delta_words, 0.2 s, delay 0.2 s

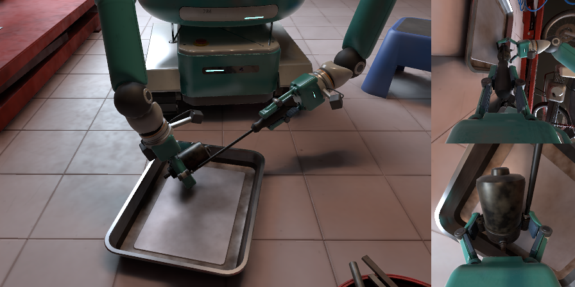R -78 535 630, 36 92 16, 41 0 -91, 85. L 125 420 685, -82 42 -38, -46 -89 2, 22. Camera 566, 0 58 81, 100 0 0

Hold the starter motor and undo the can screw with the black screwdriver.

R right 2 up 2 away 1 tipaway 0 close 10 L right 1 up 1 away 1 tipaway 35 ccw 18 tipleft 16 close 22
